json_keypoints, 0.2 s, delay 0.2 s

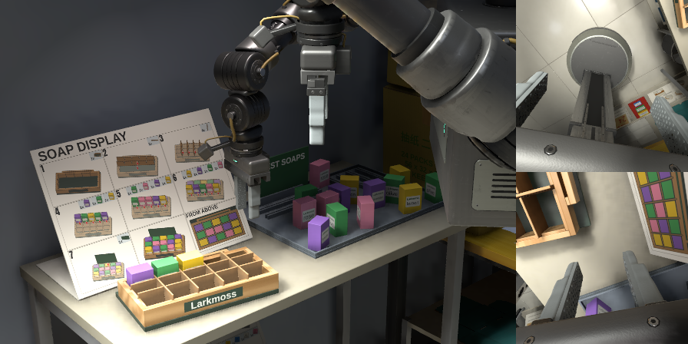R 475 -340 116, 1 0 -100, 58 -81 1, 44. L 313 51 428, 0 0 -100, 0 -100 0, 110. Base. Camera 259 1253 821, 11 -92 -36, -99 -11 -2
{"right": {"points": [474.6, -339.8, 235.8, 456.6, -314.3, 115.5, 494.1, -366.5, 116.0]}, "left": {"points": [313.1, 50.7, 547.9, 313.1, -14.4, 427.9, 312.9, 115.6, 427.8]}, "base": [0.0, 0.0, 0.000]}

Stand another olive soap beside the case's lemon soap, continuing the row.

{"right": {"points": [418.5, -449.2, 231.2, 400.0, -424.1, 110.9, 438.2, -475.8, 111.4]}, "left": {"points": [313.1, 50.9, 547.7, 313.1, -14.2, 427.7, 312.9, 115.8, 427.7]}}
